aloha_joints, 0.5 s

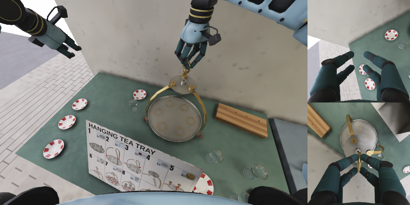R joints 119 28 -99 79 114 -100 -61, 507 -126 389, 0 0 -100, -38 93 0, 2, tips 18 -7 130, 19 11 130, -19 8 130, -19 -10 130. L joints 102 67 -78 103 77 -79 81, 579 327 409, 64 0 -77, -54 -71 -45, 21, tips 19 18 131, 19 -18 131, -19 -18 131, -19 18 131. Torso joints 682. Base. Head 0 52. Camera 129 1 634, 61 0 -79, 0 -100 0
[1.787, 1.176, -1.362, 1.802, 1.336, -1.382, 1.413, 0.18, 0.019, 0.018, 0.131, 0.019, -0.018, 0.131, -0.019, -0.018, 0.131, -0.019, 0.018, 0.131, 2.071, 0.494, -1.722, 1.381, 1.983, -1.741, -1.067, 0.02, 0.018, -0.007, 0.130, 0.019, 0.011, 0.130, -0.019, 0.008, 0.130, -0.019, -0.010, 0.130, 0.682, 0.000, 0.000, 0.000, -0.001, 0.909]

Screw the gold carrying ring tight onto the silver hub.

[1.786, 1.176, -1.362, 1.802, 1.336, -1.382, 1.413, 0.18, 0.019, 0.019, 0.131, 0.019, -0.019, 0.131, -0.019, -0.019, 0.131, -0.019, 0.018, 0.131, 2.068, 0.504, -1.722, 1.389, 1.980, -1.737, -1.067, 0.00, 0.019, 0.006, 0.124, 0.019, -0.008, 0.120, -0.019, -0.010, 0.120, -0.019, 0.009, 0.121, 0.682, 0.000, 0.000, 0.001, -0.001, 0.909]
